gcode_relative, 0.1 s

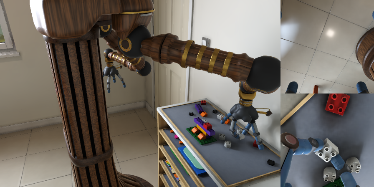R 620 -329 50, 0 -1 -100, -100 0 0, 25, tips 0 -22 177, 128 0 172, 0 22 177, -130 0 169. L 251 730 15, 0 0 -100, 86 -50 0, 195, tips 0 110 179, 110 0 179, 0 -110 179, -110 0 179. Base. Camera -238 -1031 767, 36 83 -42, 91 -41 -4

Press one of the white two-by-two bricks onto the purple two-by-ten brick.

T1 G91 G1 X-10.3 Y11.3 Z10.8 A-0.1 B-0.1 C-0.5 S9.9
T1 M100 (index) -1.0 0.0 1.3
T1 M100 (ring) 2.4 0.0 1.3
